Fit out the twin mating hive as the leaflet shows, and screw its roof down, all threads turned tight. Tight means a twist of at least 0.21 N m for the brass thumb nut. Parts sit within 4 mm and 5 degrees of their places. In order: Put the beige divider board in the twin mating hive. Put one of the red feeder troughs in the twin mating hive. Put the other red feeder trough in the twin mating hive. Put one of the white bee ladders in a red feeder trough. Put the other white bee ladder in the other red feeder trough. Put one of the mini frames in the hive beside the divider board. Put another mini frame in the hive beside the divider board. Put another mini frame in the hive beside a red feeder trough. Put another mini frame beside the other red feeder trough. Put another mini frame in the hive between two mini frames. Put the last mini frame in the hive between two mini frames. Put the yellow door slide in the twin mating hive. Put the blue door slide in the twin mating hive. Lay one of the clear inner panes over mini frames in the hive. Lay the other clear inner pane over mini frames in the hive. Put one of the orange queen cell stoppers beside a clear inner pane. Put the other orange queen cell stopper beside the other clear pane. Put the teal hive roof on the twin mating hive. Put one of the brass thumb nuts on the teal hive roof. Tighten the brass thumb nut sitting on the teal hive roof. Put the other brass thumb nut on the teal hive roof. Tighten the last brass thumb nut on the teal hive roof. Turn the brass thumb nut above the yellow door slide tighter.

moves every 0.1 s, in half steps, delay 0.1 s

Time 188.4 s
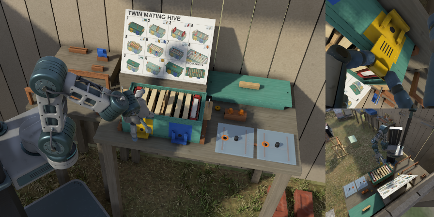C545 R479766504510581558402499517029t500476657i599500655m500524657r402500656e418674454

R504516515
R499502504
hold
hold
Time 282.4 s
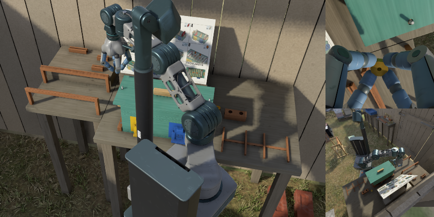C545 R452749560500600500405500469020t500480655i520500655m500519655r480500656e503697510

R508496476498432499500i473498484r527498483e517482487
R509496477500432500500i473498484r527498483e522486494
R509498477500432500500i473498484r527498484e519490494
R509498477500432500500i473498484r527498484
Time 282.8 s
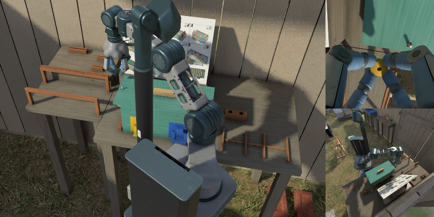C545 R454748555500600500433500426020t500480655i520500655m500519655r480500656e507693507

R506498475499430502500i473498483r527498483
R511498475499432502500i473498483r527498483
R509498477500432500500i473498484r527498484
R509498477498432499500i473498483r527498483
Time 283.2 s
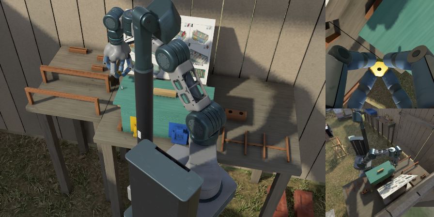C545 R456748550500600500478500403020t500480655i520500655m500519655r480500656e511691506

R511498475498432499500i473498483r527498483
R509498474500432500500i473498483r527498483
R509498477500434500500i473498483r527498483
R510498480497438500500i473498483r527498483
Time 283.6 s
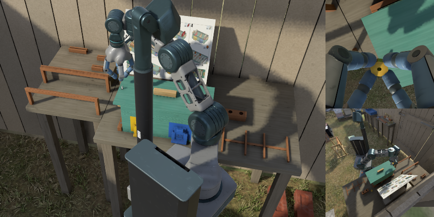C545 R458747545500600501528500404020t500480655i520500655m500519655r480500656e513691506

R506500482497446500500i473498483r527498483
R504500488500468500500i473498483r527498483
Ri473498483r527498483
Ri473498483r527498483
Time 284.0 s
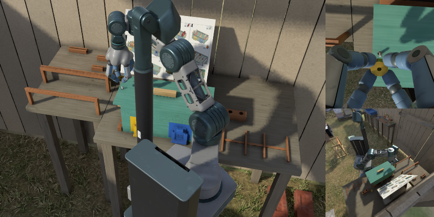C545 R459747541500600500562500421020t500480655i520500655m500519655r480500656e514691505

Ri473498483r527498483
R500502500i473497483r527497483
R501512498i473497483r527497483
R501524498i473497483r527497483
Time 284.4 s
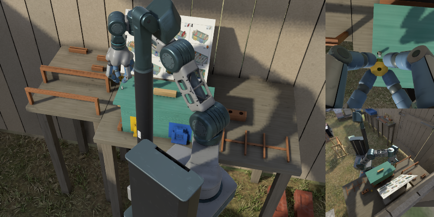C545 R459747541500600500562500421020t500480655i520500655m500519655r480500656e514691505

R502530501i473497483r527497483
R502528501i473497483r527497483
R500522500i473497483r527497483
R501516498i473497483r527497483
